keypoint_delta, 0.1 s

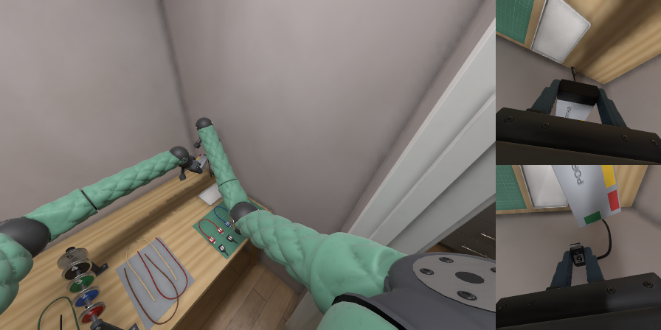R -210 552 871, 5 93 37, -89 -12 43, 21. L -303 608 740, 7 85 52, -96 -9 27, 60. Base. Camera 1651, 0 61 79, 100 0 0

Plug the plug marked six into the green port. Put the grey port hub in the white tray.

R496501502481497508518502490 L498489500526498506501499495 B500500500
